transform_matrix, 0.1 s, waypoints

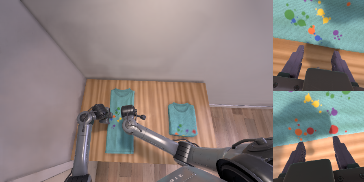R 353 -41 92, 0 0 -100, 90 -44 0, 60. L 418 96 91, 0 0 -100, -90 44 0, 60. Base. Camera 210 -24 958, 33 -16 -93, -43 -90 0
right matrix: 0.436 0.900 -0.001 0.353 0.900 -0.436 0.003 -0.041 0.002 -0.003 -1.000 0.092; gripper: 0.060
left matrix: -0.438 -0.899 -0.002 0.418 -0.899 0.438 0.002 0.096 -0.001 0.002 -1.000 0.091; gripper: 0.060
base: 0.000 0.000 0.000

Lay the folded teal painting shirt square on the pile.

right matrix: 0.433 0.901 0.005 0.355 0.901 -0.433 -0.005 -0.046 -0.002 0.006 -1.000 0.065
left matrix: -0.434 -0.901 0.005 0.421 -0.901 0.434 0.002 0.091 -0.004 -0.004 -1.000 0.064
